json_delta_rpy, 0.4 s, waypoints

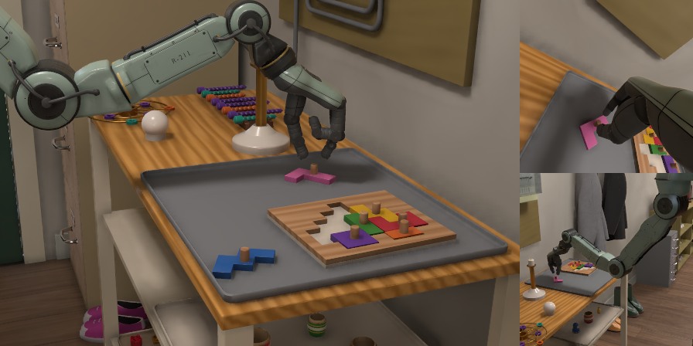R 723 -272 60, 0 0 -100, 86 -50 0, 10, tips 19 35 149, 21 77 150, 8 53 89, -13 48 79. Camera -84 -1263 478, 54 77 -34, 82 -57 1

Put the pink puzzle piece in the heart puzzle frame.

{"arm": {"position": {"x": 0.0, "y": -0.6, "z": -16.8}, "thumb": {"thumb_x": 0.1, "thumb_y": -0.4, "thumb_z": 0.0}, "index": {"index_x": -0.2, "index_y": 0.2, "index_z": 0.0}, "middle": {"middle_x": -0.1, "middle_y": 0.0, "middle_z": 0.1}, "ring": {"ring_x": 0.0, "ring_y": 0.0, "ring_z": 0.1}}}
